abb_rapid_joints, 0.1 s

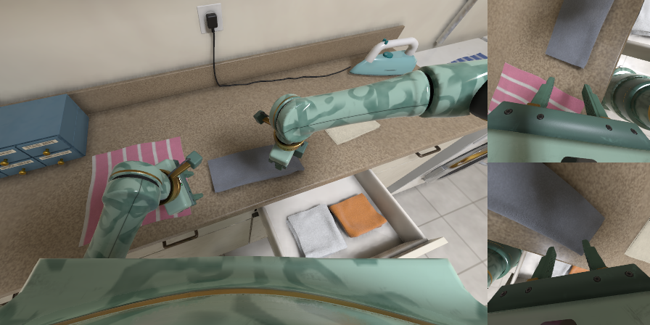R joints 90 28 -111 112 93 -91 57, 414 -116 991, 21 -10 -97, 85 -47 23, 51. L joints -2 16 -26 142 53 -125 13, 327 134 990, 44 -20 -88, -84 -44 -32, 54. Torso joints 439. Base. Head 0 58. Camera 105 0 1461, 53 0 -85, 0 -100 0
T_ROB_R: MoveAbsJ [90.2,27.7,-110.7,112.4,93.0,-91.3,56.7], vmax, fine, tool0;
T_ROB_R: g_MoveTo 51.2;
T_ROB_L: MoveAbsJ [-2.2,16.1,-25.6,141.6,53.1,-125.3,12.5], vmax, fine, tool0;
T_ROB_L: g_MoveTo 53.9;
Set_torso [438.7];
Set_base [0.0,0.0,0.0];
Set_head [0.0,58.1];

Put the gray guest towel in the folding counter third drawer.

T_ROB_R: MoveAbsJ [89.5,25.0,-109.8,107.7,96.7,-90.4,62.1], vmax, fine, tool0;
T_ROB_R: g_MoveTo 55.2;
T_ROB_L: MoveAbsJ [-3.2,19.3,-20.1,141.5,59.4,-119.7,9.4], vmax, fine, tool0;
T_ROB_L: g_MoveTo 56.9;
